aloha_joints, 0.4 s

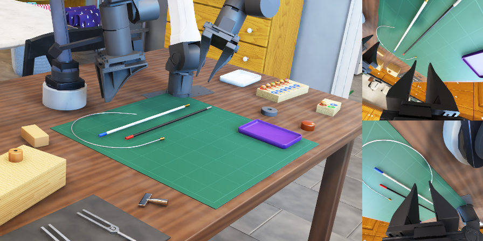R joints 80 15 102 52 93 9, 119 34 52, 8 18 -98, -94 33 -2, 26. L joints 4 -23 127 68 58 -42, 223 224 109, 9 -54 -84, 76 58 -29, 26. Camera 1035 -569 445, -69 62 -37, 64 76 10
[0.066, -0.410, 2.220, 1.190, 1.014, -0.735, 0.35, 1.402, 0.267, 1.772, 0.911, 1.623, 0.162, 0.35]

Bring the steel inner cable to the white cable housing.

[0.214, -0.491, 2.292, 1.130, 1.111, -0.999, 0.35, 1.480, 0.386, 1.681, 0.959, 1.637, 0.156, 0.35]
